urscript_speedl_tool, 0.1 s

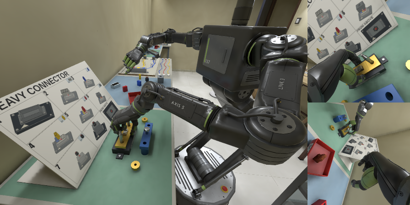R -145 252 776, -57 81 -12, -4 -17 -98, 33, tips 15 13 124, 15 80 126, 6 43 74, -10 40 66, -22 39 60. L -105 385 416, -4 100 -2, 99 4 -12, 34, tips 16 -22 124, 23 -71 125, 8 -71 125, -10 -43 56, -22 -42 51. Base. Camera 427, 1 51 86, 100 -2 0

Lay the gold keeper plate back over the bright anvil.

speedl(in_tool([0.000, 0.000, 0.000, 0.00, 0.00, 0.00]), a=5) # right
rq_move(166) # right
set_thumb([0.000, 0.000, 0.000]) # right
set_index([0.000, 0.000, 0.000]) # right
set_middle([0.000, 0.000, 0.000]) # right
set_ring([0.000, 0.000, 0.000]) # right
set_little([0.000, 0.000, 0.000]) # right
speedl(in_tool([-0.002, 0.008, 0.004, 0.00, 0.00, 0.00]), a=5) # left
rq_move(205) # left
set_thumb([0.000, 0.000, 0.000]) # left
set_index([0.000, 0.000, 0.000]) # left
set_middle([0.000, 0.000, 0.000]) # left
set_ring([0.000, 0.000, 0.000]) # left
set_little([0.000, 0.000, 0.000]) # left
set_base([0.000, 0.000, 0.00])
